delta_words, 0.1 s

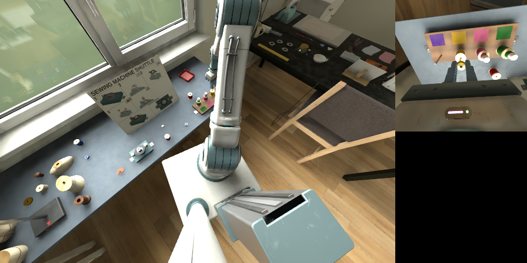R 102 655 641, 0 100 1, -74 1 -67, 19. Base. Camera 763, 0 91 43, 100 0 0

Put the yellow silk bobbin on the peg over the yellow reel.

R right 2 away 1 tipaway 0 close 10 B500500500
